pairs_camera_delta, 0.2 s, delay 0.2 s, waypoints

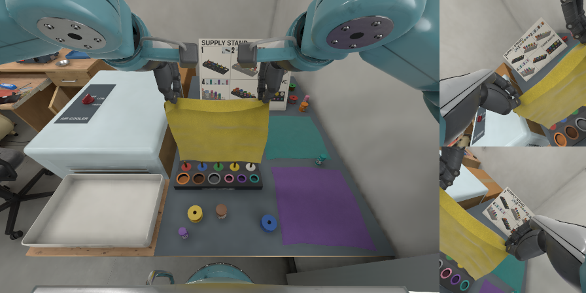R 97 -103 347, 0 54 84, 0 -84 54, 0, tips 16 46 122, 23 54 125, 4 53 124. L -100 -103 348, 0 54 84, -1 84 -54, 0, tips 18 -44 122, 23 -55 126, 4 -49 123. Base. Head 0 50. Camera 520, 0 -64 -77

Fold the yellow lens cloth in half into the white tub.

R: position x=+0 y=+0 z=+0 thumb thumb_x=+2 thumb_y=+17 thumb_z=-8 index index_x=-3 index_y=-15 index_z=-7 middle middle_x=+1 middle_y=-6 middle_z=-3 | L: position x=+0 y=+0 z=+0 rotation rx=-0.6 ry=-0.1 rz=+0.1 thumb thumb_x=+0 thumb_y=-18 thumb_z=-8 index index_x=-3 index_y=+18 index_z=-8 middle middle_x=+0 middle_y=+4 middle_z=-2 | base forward=-11 left=+20 turn_left=+0.0 | head pan=-0.1 tilt=+0.0
